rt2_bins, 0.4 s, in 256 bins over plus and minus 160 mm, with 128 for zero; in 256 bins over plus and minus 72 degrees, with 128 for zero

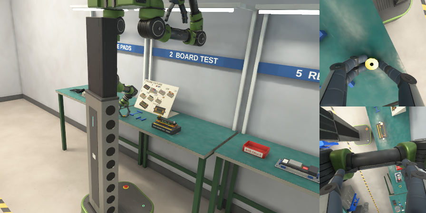R 266 -212 1620, 0 0 -100, 100 0 0, 126, tips 0 -75 146, 12 74 147, -12 74 147. L 258 370 818, 0 0 -100, -91 41 0, 24, tips 0 21 145, 12 -20 146, -12 -20 146. Base. Camera -719 -1320 1572, 60 73 -32, 79 -61 6

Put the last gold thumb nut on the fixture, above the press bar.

0 128 128 128 128 128 128 0 128 128 128 128 128 128 128 128 128 128 128 128 128 128 128 243 128 124 126 128 132 126 128 131 127 128 128 128
